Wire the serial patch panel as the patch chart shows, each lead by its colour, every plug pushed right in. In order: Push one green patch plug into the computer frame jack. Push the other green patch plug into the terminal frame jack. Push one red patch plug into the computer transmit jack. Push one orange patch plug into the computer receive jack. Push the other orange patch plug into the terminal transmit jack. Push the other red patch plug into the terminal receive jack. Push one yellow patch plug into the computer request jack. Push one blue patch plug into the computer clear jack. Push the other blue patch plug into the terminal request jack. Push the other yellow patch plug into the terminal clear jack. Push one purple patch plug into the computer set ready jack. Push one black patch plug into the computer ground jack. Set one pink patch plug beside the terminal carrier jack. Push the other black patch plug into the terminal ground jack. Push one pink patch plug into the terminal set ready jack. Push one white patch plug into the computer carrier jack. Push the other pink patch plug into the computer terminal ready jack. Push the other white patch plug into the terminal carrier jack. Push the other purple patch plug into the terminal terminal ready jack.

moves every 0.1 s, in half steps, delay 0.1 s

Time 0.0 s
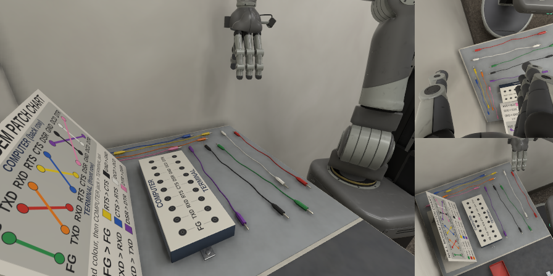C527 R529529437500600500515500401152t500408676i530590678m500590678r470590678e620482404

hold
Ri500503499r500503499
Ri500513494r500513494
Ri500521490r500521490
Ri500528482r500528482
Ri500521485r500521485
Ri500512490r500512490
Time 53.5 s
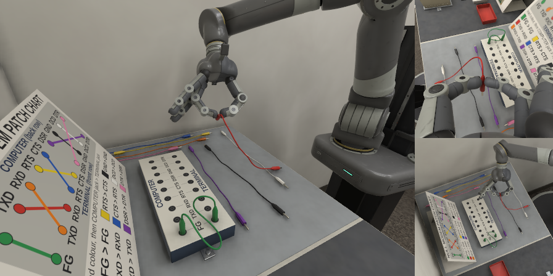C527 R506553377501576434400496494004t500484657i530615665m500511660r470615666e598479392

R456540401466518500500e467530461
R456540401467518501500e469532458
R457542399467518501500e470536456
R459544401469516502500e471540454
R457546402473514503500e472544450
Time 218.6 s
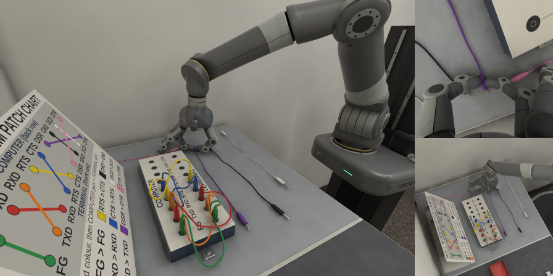C527 R490598413494600502401494509006t500483657i530614665m500512659r470617663e580492384

Rt500505498i500492505m500492496r500492505
Rt500505498i500492505m500492496r500492505
Ri500492505m500491496r500493504
Rt500505498i500492505r500492505
Rt500506498i500492505r500492505
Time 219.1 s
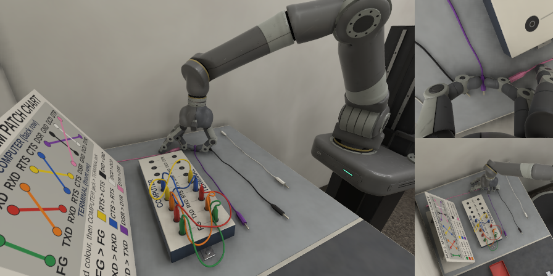C527 R490598413494600502401494509003t500484657i530611667m500510659r470608669e581492384

hold
Ri500492505m500491495r500493504
hold
hold
Rt500506497i500492505m500490495
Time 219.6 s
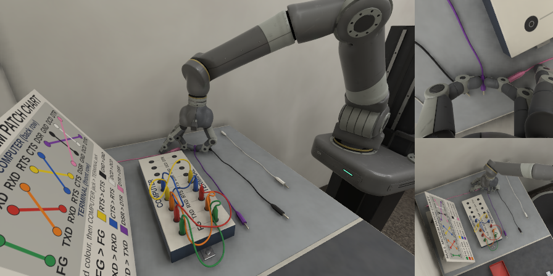C527 R489598413493600502401493509003t500484658i530609669m500510660r470606671e581491384

R503502500t500507496m500488493
R503494500t500510494m500483490r500495503
R506480499t500511494i500492505
R513454499i500493504m500482489r500496502
R522428501t500512494i500495502
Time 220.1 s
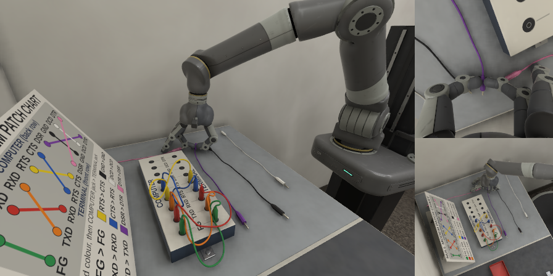C527 R490595413494600502401494509002t500484658i530602673m500510660r470601674e582491384

R532408501e548464515
R538396503t500512493i500496501r500497501e557460520
R542392501498502499500i500496502m500481488e562460528
R543390502
R543390499r500497501
